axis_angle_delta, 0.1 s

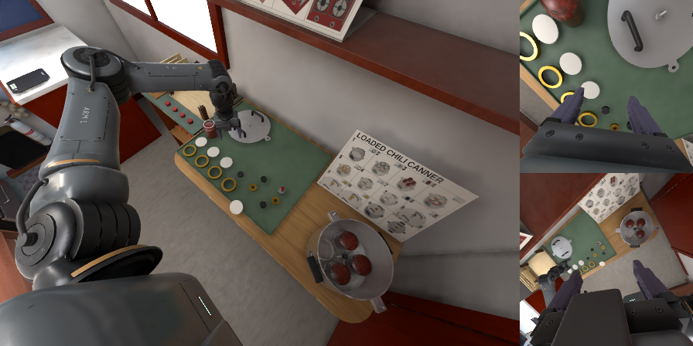R 450 -13 746, 16 11 -98, -31 -94 -16, 94. L 458 517 158, -1 -1 -100, 81 -58 0, 78. Base. Head 47 63. Camera 203 46 789, 31 33 -89, 73 -68 0

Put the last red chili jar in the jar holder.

right position: 0.0 0.0 0.0
left position: -0.2 5.9 -0.8; rotation: 0.10 -0.10 0.99 3.5
base: 0.0 0.0 0.0
